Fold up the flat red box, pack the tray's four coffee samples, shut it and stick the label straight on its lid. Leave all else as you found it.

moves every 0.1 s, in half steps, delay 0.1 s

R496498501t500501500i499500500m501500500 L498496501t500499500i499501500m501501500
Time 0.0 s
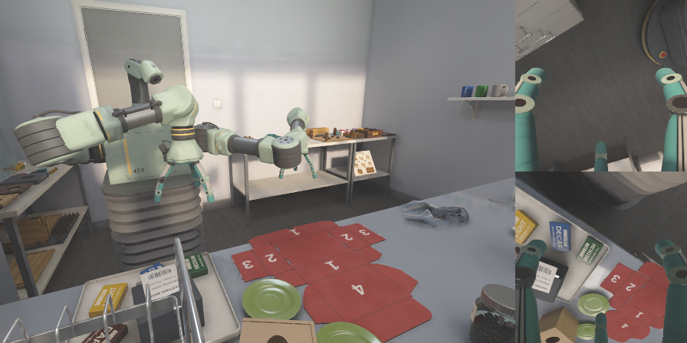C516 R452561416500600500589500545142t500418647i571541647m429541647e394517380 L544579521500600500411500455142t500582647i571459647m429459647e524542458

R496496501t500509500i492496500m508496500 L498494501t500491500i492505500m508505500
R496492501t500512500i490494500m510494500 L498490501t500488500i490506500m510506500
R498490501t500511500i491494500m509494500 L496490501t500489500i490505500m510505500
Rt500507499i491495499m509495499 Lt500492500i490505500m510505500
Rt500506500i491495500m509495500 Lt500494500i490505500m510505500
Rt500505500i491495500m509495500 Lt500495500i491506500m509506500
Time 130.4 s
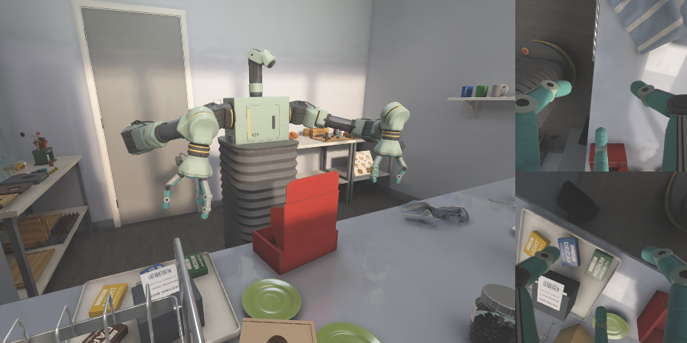C516 R449572419479597490594522525115t500434647i556532647m443533646e403528460 L622575485492600498586506450085t500550647i544475646m457475647e635539552

R454490495505530502500 L515498505
R478494499503514501500 L508498504
hold
hold
hold
hold
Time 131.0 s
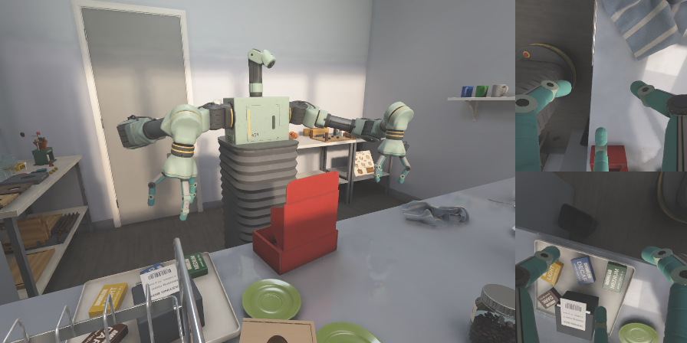C516 R441571418478597498597523509115t500434647i556532647m443533646e399524462 L625575485491600498586506449085t500550647i544475646m457475647e636538553

hold
R501492502 L499494503
R501480502e507490495 L499480503e498486494
R501462502e507472495 L499462503e498468494
R499442503e507454495 L501442502e498450494
R499434503e505442496 L501434502e498440494
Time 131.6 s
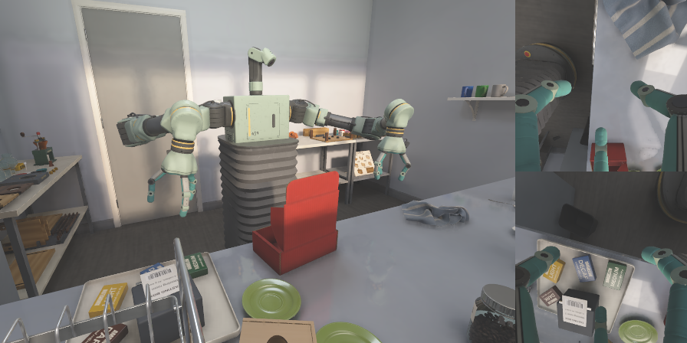C516 R441567418478597498597523509115t500434647i556532647m443533646e399522462 L624571485491600498586506449085t500550647i544475646m457475647e636536553

R499434503e505440496 L499434503e498440494
R499440503e505444496 L499440503e498444494
R501450502e505454496 L499452503e496454495
R501468502e506470498 L501470502e497472497
hold
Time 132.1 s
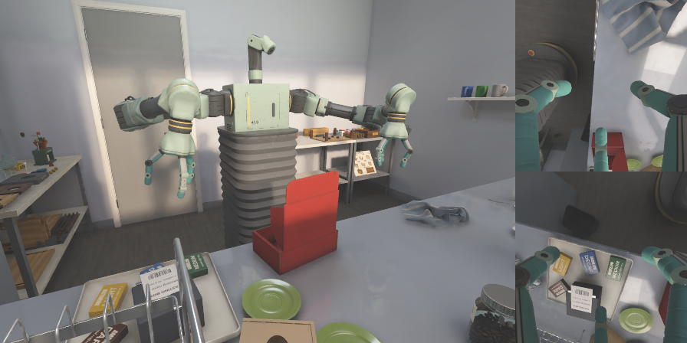C516 R441554418478597498597523509115t500434647i556532647m443533646e399510462 L624558486492600498586506449085t500550647i544475646m457475647e636523553

hold
hold
hold
R499496503
L499496503
B501496501
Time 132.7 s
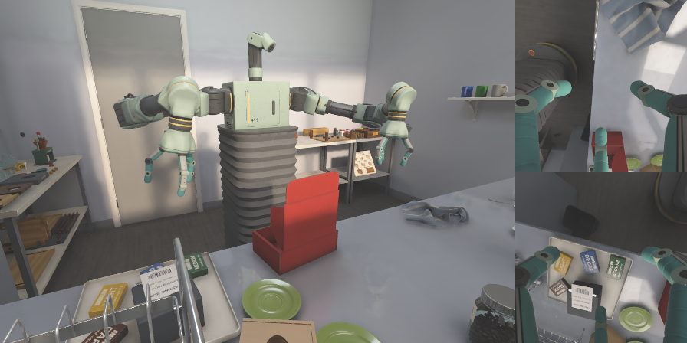C516 R441554418478597498597523509115t500434647i556532647m443533646e399508462 L625558485492600498586506449085t500550647i544475646m457475647e636522553

B503487503
B507474506
B510462508
B513451510
B515443512
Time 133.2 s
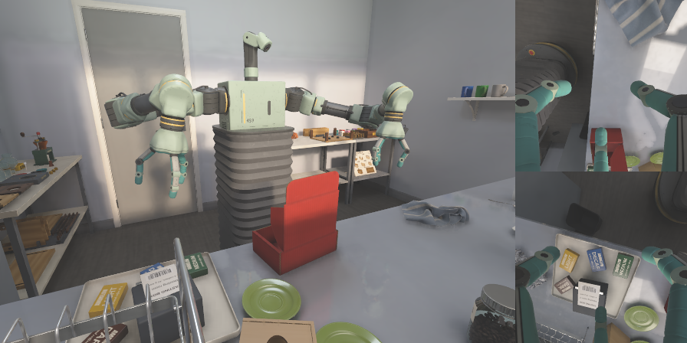C516 R436553411477597497597523511115t500434647i556532647m443533646e394508455 L618558481491600497587506450085t500550647i544475646m457475647e629521549

B517437514
B518435514
B518435514
B517438514
B515444513
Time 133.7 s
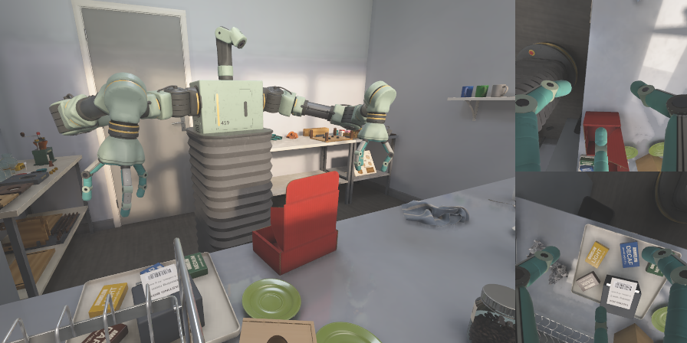C516 R417554387478597496596523515115t500434647i556532647m443533646e374508431 L595558466492600497589506454085t500550647i544475646m457475647e605522536

B513451511
B510461508
B507472506
B504485503
hold
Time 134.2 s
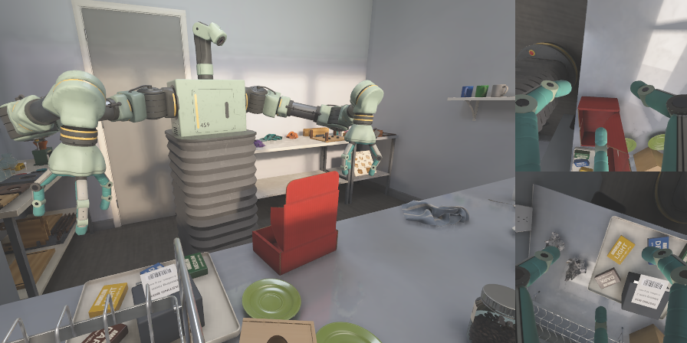C516 R406554371478597496596522518115t500434647i556532647m443533646e361508412 L582558455492600497590506457085t500550647i544475646m457475647e588522525

hold
hold
hold
hold
hold
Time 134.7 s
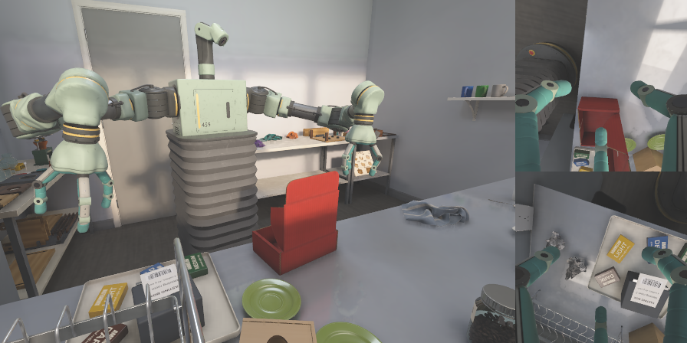C516 R407553371478597495596523518115t500434647i556532647m443533646e360508411 L583558456492600497590506457085t500550647i544475646m457475647e587521524

hold
hold
hold
hold
hold
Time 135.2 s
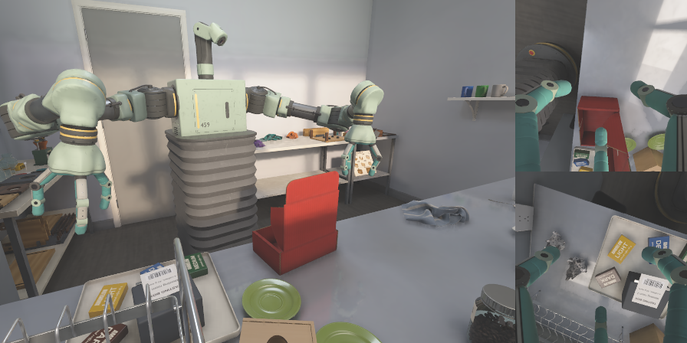C516 R406554371478597495596523518115t500434647i556532647m443533646e360508411 L582558455492600497590506457085t500550647i544475646m457475647e587521524

R499502503
R499520503
R499544503500502500500
R497576503
R497598503500504500500
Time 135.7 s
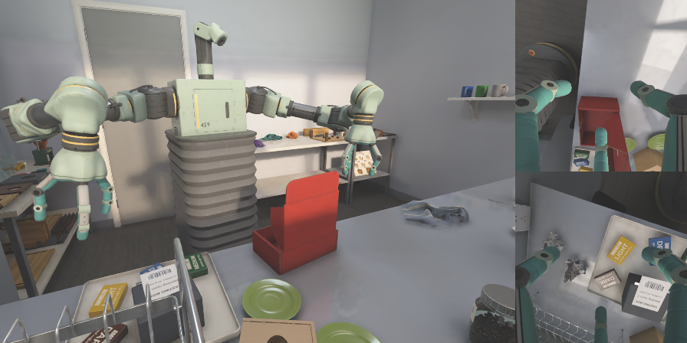C516 R406558371478597496596523518115t500434647i556532647m443533646e360510411 L582558455492600497590506457085t500550647i544475646m457475647e587521524

R497612503
R497612503
R497600503500502500500
R497578503e510554511
R499546503
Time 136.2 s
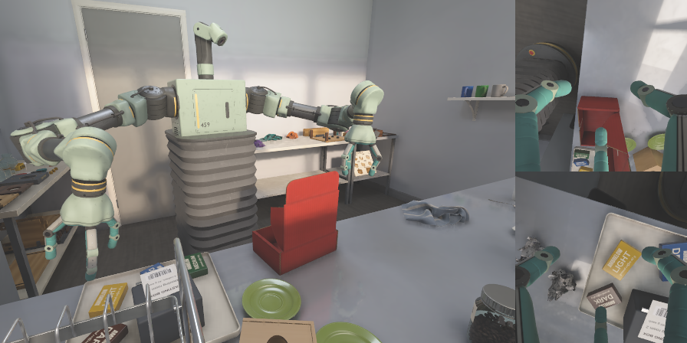C516 R406581371477597497596523516115t500434647i556532647m443533646e361523413 L582558455492600497590506457085t500550647i544475646m457475647e587521524

hold
hold
hold
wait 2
R500516500
R502538499
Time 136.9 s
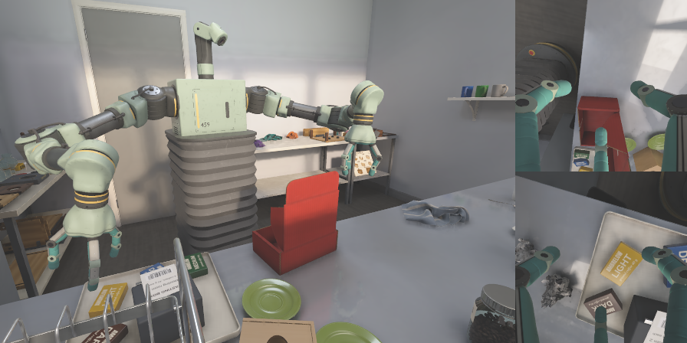C516 R406586371477597497596523516115t500434647i556532647m443533646e361527414 L582558455492600497590506457085t500550647i544475646m457475647e587521524

R503568501
R503584501
R501584502
R499570503
R499548503
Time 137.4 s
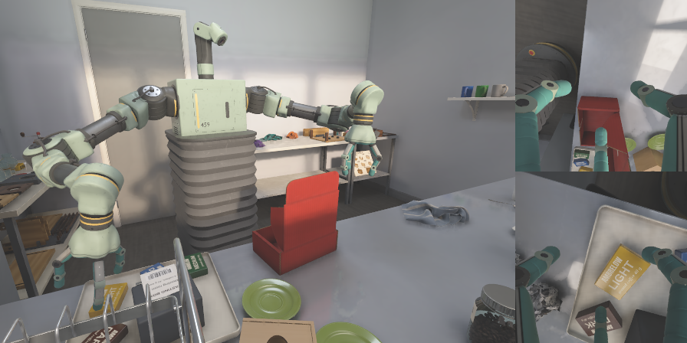C516 R406600371477597497596523516115t500434647i556532647m443533646e364535416 L582558455492600497590506457085t500550647i544475646m457475647e587521524

R499530503
R499514503
hold
hold
Rt500506500i497498500m504498501
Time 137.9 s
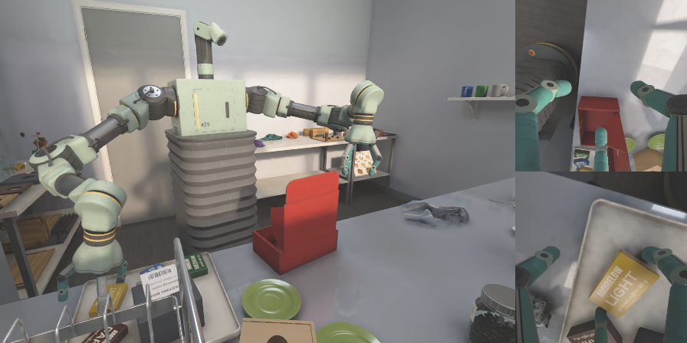C516 R406607371477597497596523516115t500434647i556532647m443533646e365538417 L582558455492600497590506457085t500550647i544475646m457475647e587521524

Rt500513500i490494500m511494501
Ri490494500m511494500
R498498501i491495500m509495500
Rt500503500i500501500m498501500
Rt500503500m498502500
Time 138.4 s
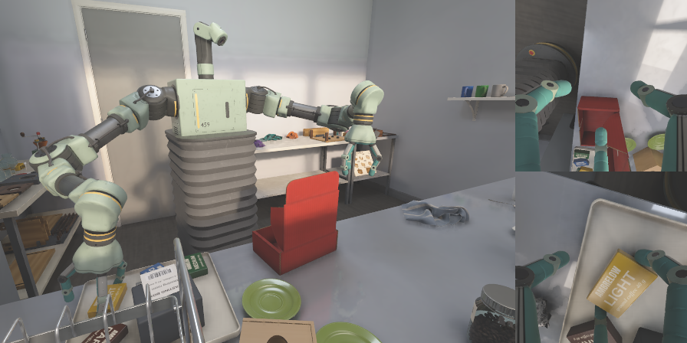C516 R406607371477597497596523516094t500447647i549527647m451527647e365538417 L582558455492600497590506457085t500550647i544475646m457475647e587521524

Rt500494500i495498500m505498500
Rt500497500i490495500m511495500
Rt500502500i486492499m515492499
Ri487494499
hold
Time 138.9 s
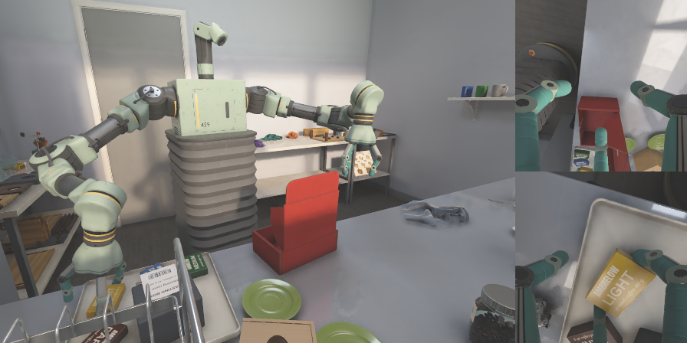C516 R406607371477597497596523516091t500447647i548524647m452524647e365538417 L582558455492600497590506457085t500550647i544475646m457475647e587521524

hold
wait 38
R501494502
R501482502
R501464502
R499442503
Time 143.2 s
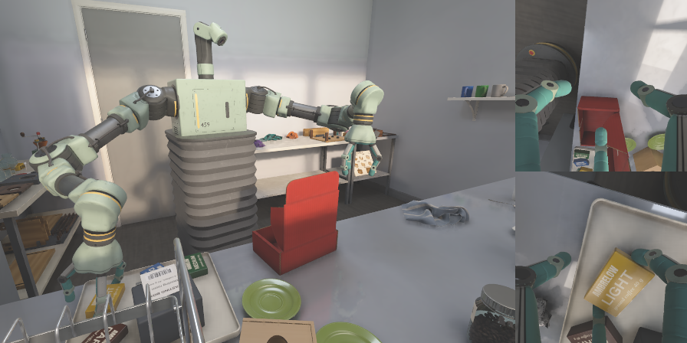C516 R406606371477597497596523516089t500449647i548523647m452523647e365538417 L582558455492600497590506457085t500550647i544475646m457475647e587521524

R499424503
R499416503
R501414502
R499426503
R501440502
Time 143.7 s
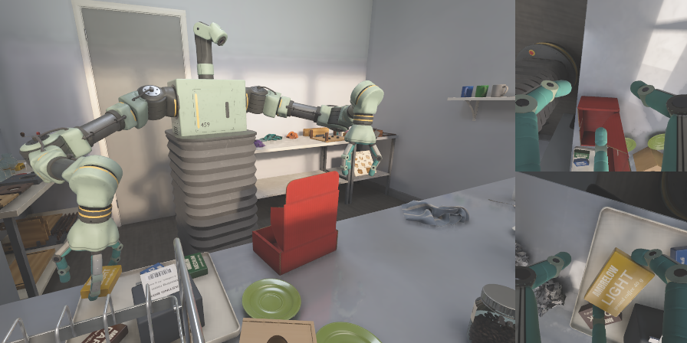C516 R406592371477597496596523516089t500449647i548523647m452523647e362530415 L582558455492600497590506457085t500550647i544475646m457475647e587521524

R499464503
hold
R499494503
hold
hold
R522498515499500498500
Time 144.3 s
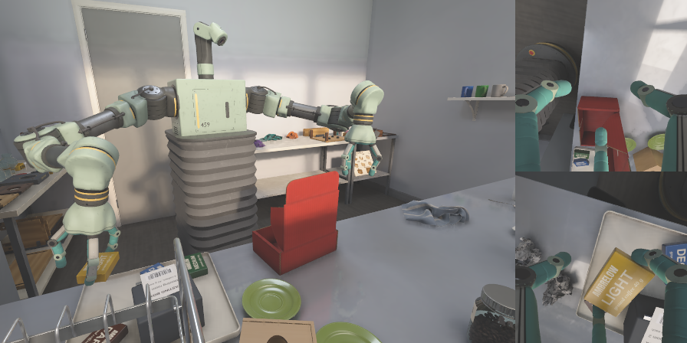C516 R406584371477597497596523516089t500449647i548523647m452523647e361526414 L582558455492600497590506457085t500550647i544475646m457475647e587521524

R547498530
R580498550499500496500
R599496562499500496500
R615498571498500494500e568518476
R618498574498500494500e578518474
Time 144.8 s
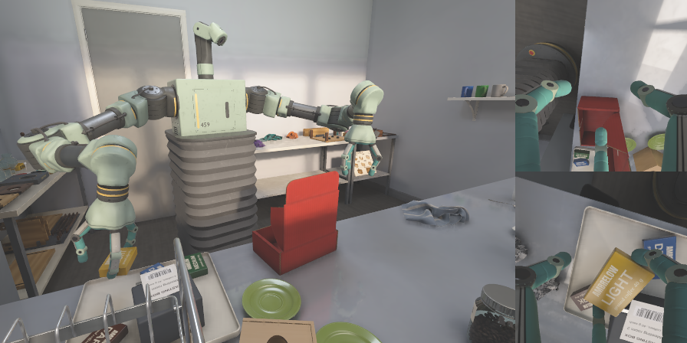C516 R417585377479598496596521516089t500449647i548523647m452523647e366527412 L582558455492600497590506457085t500550647i544475646m457475647e587521524

R619498576500500494500e585520476
R616498575
R616498575500500494500
R616498573
R617498573500500494500
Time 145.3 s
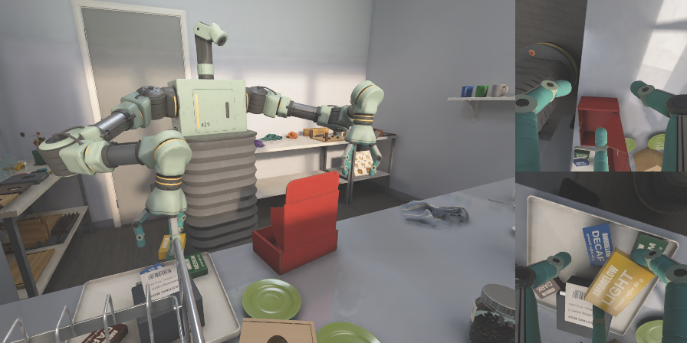C516 R443585393482598495597518516089t500449647i548523647m452523647e384530406 L582558455492600497590506457085t500550647i544475646m457475647e587521524

R618498574500498494500e612510492
R616498575500498494500e614514499
R616498575500498494500e617512505
R616498573500500494500e619508511
R614498574500500494500e619508519
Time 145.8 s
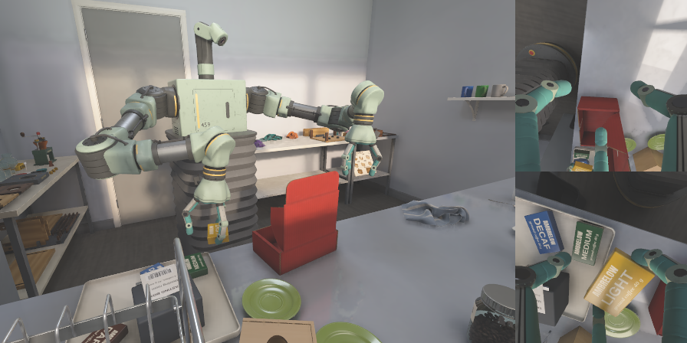C516 R469585408486599494598514516089t500449647i548523647m452523647e407531404 L582558455492600497590506457085t500550647i544475646m457475647e587521524

R611500579498500494500e618510526
R607502585498500494500e616510533
R603504591e612512540
R598504590500498494500
R592504578
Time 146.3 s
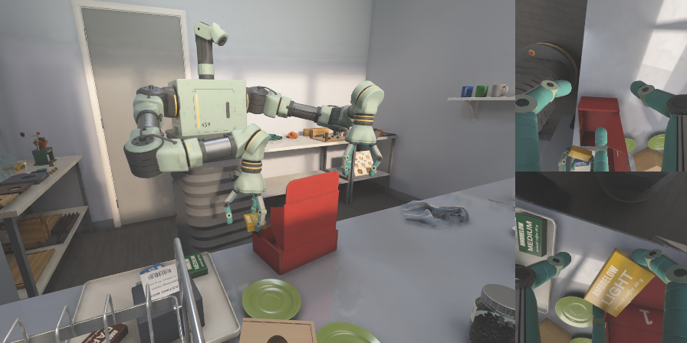C516 R494586425490599493598511516089t500449647i548523647m452523647e433532409 L582558456492600497590506457085t500550647i544475646m457475647e587521524

R587506558
R592504524499500496500
R599504496e580514558
R606504477
R604506469
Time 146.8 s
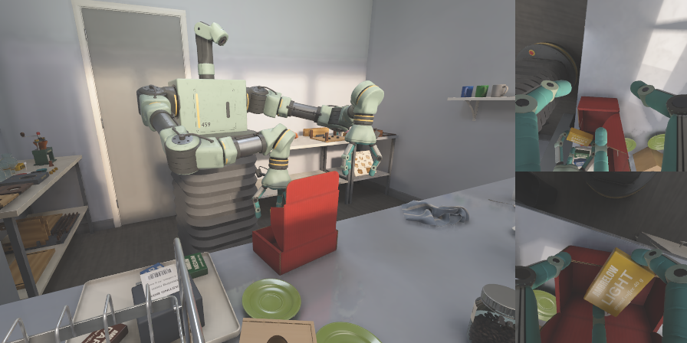C516 R515587435492599493598509517089t500449647i548523647m452523647e453533419 L582558456492600497590506457085t500550647i544475646m457475647e587521524

R580510475
R552522486499500496500
R526546495
R512566498
R504574499
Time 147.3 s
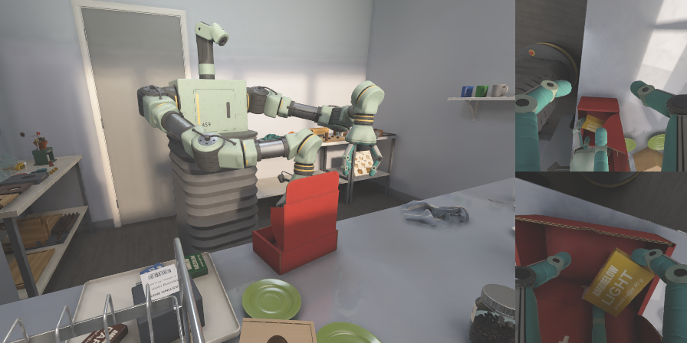C516 R532592430492599493598509517089t500449647i548523647m452523647e465535431 L583558456492600497590506457085t500550647i544475646m457475647e587521524

R501568497
R499548496
R497530499m512497499
R496512501t500497500i492499500m508499500
Rt500493499i500504500m500504500
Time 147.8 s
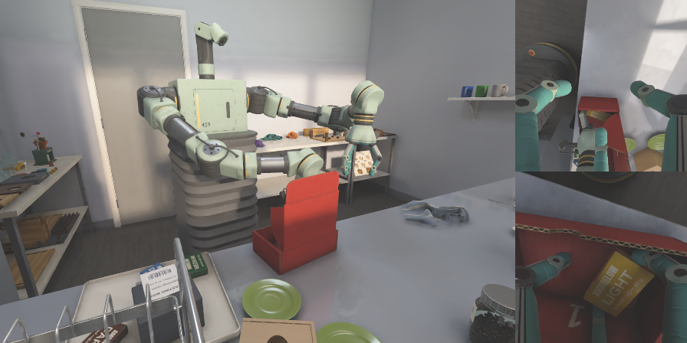C516 R533606429493599493598508517089t500449647i548523647m452523647e467541436 L582558456492600497590506457085t500550647i544475646m457475647e587521524

Rt500490499i505507500m494507500
Ri506507500m494507500
Rt500496500i505506500m495506500
Ri502502500m498503500
Rm500501500
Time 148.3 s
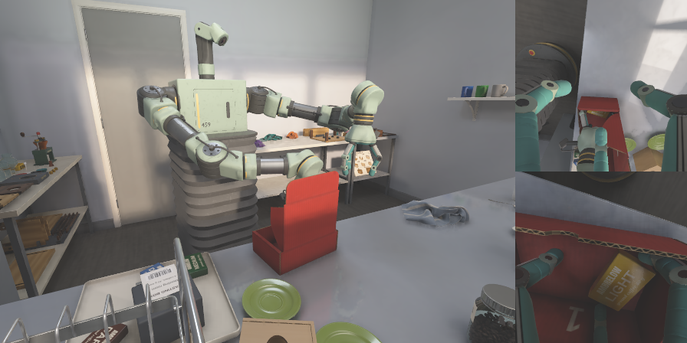C516 R533606429493599493598508517107t500439646i553531647m446530647e466542436 L582558456492600497590506457085t500550647i544475646m457475647e587521524

R496494501
R496478501
R494456502
R492432503
R487420505
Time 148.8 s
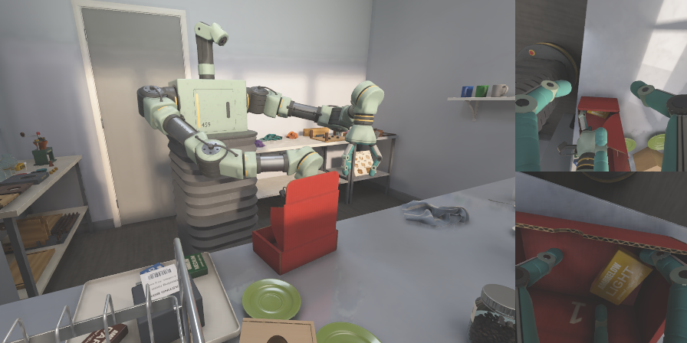C516 R533602429493599492598508517108t500438647i554531647m446531647e466541435 L582558456492600497590506457085t500550647i544475646m457475647e587521524

R475422502
R460434502
R440454498500498500500
R420470497502494499500
R395482493502492499500
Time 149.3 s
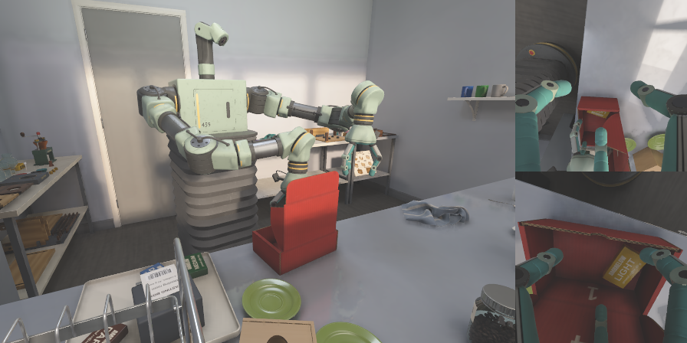C516 R526589430494600492598507517108t500438647i554531647m446531647e461535427 L582558456492600497590506457085t500550647i544475646m457475647e587521524

R377486489502488499500t500504500i497498500m503498500e395508433
R366488476500482500500t500512500i490494500m510494500e384510438
R367488461500474500500i490494500e376512445
R372486446502468499500t500508500i496498500m508495500e370512453
R377488436501464497500i496498500e370514464
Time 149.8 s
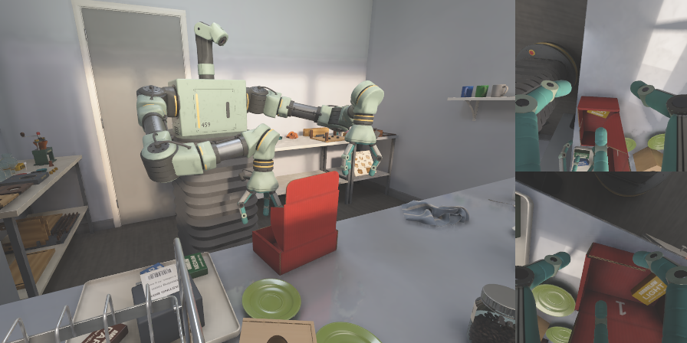C516 R500586425496600492595506530088t500449647i545526647m455526647e438536413 L582558456492600497590506457085t500550647i544475646m457475647e587521524

R387490422501464497500t500494500i496498500m503498500e374516475
R395492410499466498500t500502500i489493499m510495499e380516486
R405492400499468498500t500502500i499499500m502499500e392516496
R408492397499468498500t500508499i496498499m505497499e401516502
R409492395499468498500t500501500i504502500m496502500e409516507
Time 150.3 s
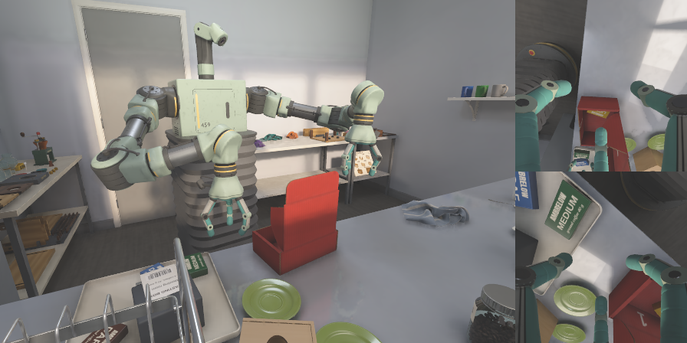C516 R477585407501600492585504553076t500451647i539522646m462522647e410539407 L582558456492600497590506457085t500550647i544475646m457475647e587521524

R409494395499468498500e417516511
R409492395499468498500e426512512
R409492395499468496500
R409492395499468496500m499501500
R412494396499468496500
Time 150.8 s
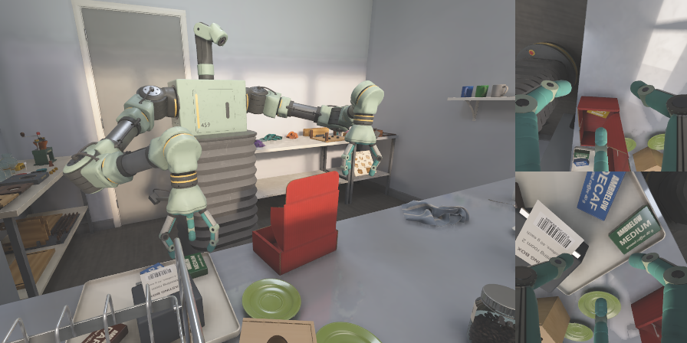C516 R458583384505600493570502572080t500452647i542524646m459524646e391542410 L582558456492600497590506457085t500550647i544475646m457475647e587522524

R412492396499468498500e469502509
R412494396499468498500
R410492396499468498500
R412494396499468496500
R413500400499468496500
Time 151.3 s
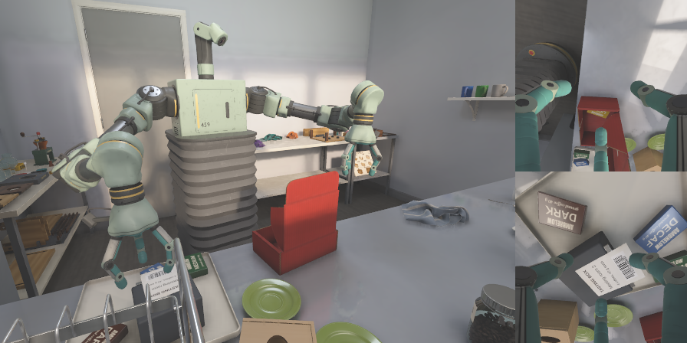C516 R439583361508600495551500586080t500452647i542524646m458524646e383541411 L582558455492600497590506457085t500550647i544475646m457475647e587521524

R419508404499470496500
R431520421497474499500
R448522438497480499500
R468518465
R486506484498494501500
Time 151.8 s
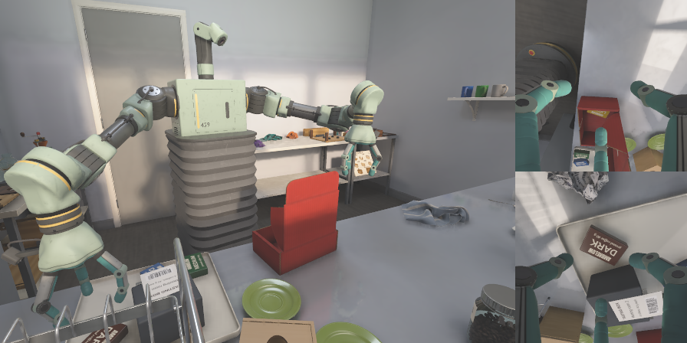C516 R423586343512599497534499594080t500452647i542524646m458524646e386538409 L582558455492600497590506457085t500550647i544475646m457475647e587521524

hold
R501496504
hold
hold
hold
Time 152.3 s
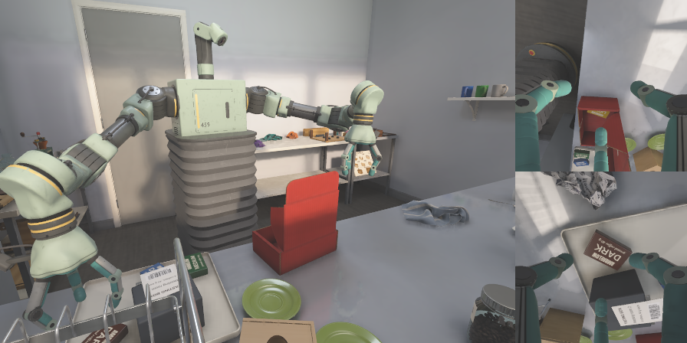C516 R422587342511599496532500595080t500452647i542524646m458524646e387537408 L582558455492600497590506457085t500550647i544475646m457475647e587521524

R501516502504500501500
R503538501510498503500
R503568501512498504500
R503584501510498503500
R501584504
R499572504
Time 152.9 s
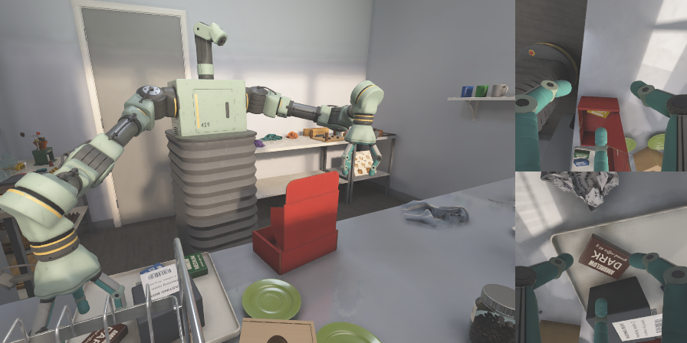C516 R423596342510600503531495595080t500452647i542524646m458524646e394538407 L582558455492600497590506457085t500550647i544475646m457475647e587521524

R498548505
R498532505
hold
hold
hold
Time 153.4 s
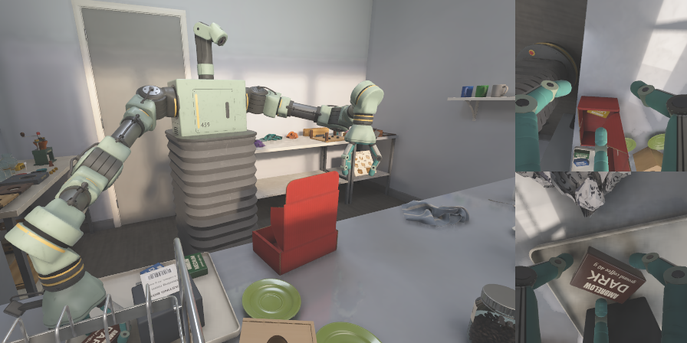C516 R423608342510599503531494595080t500452647i542524646m458524646e398540408 L582558455492600497590506457085t500550647i544475646m457475647e587521524

Rt500504500i496498500m504498500
Rt500512500i489494500m510494500
Rt500512500m510494500
Ri493496500m506496500
Rt500502499i497498499m503498499
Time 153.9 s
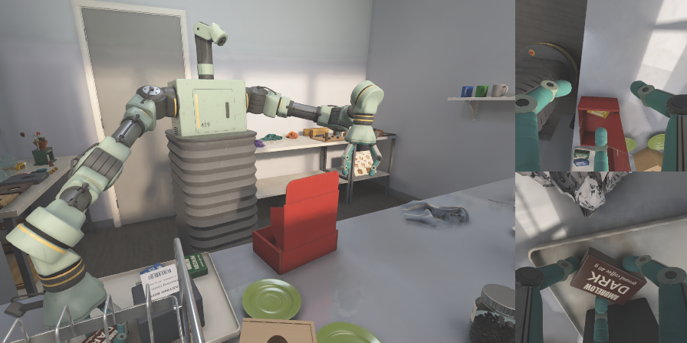C516 R423608342510599503531494595062t500462647i534520647m466520647e398540408 L582558455492600497590506457085t500550647i544475646m457475647e587521524

Rt500505498i492496498m508496498
R499494504t500507498i489494497m511494497
R499480504
R499462504
R499438503
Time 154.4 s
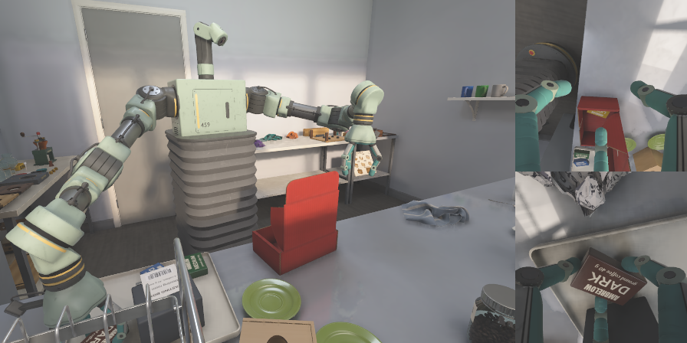C516 R423607342509600503531494595060t500463646i533519646m467519646e398540408 L582558455492600497590506457085t500550647i544475646m457475647e587521524

R499420504
R497410503
R499410504
R498422505
R499436504
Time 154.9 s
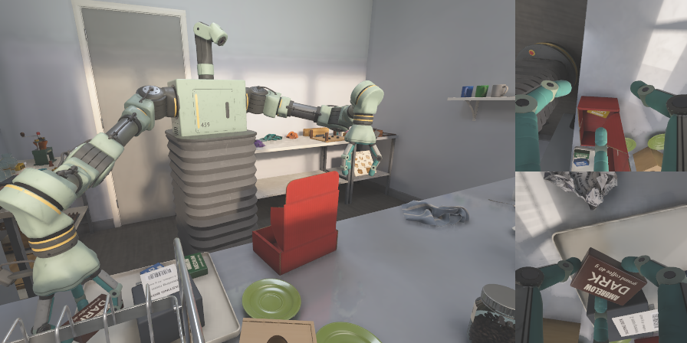C516 R423591342510600503531494595060t500463646i533519646m467519646e393537407 L582558455492600497590506457085t500550647i544475646m457475647e587521524

R499460504
hold
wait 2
R499496503
hold
R507496512500508500500
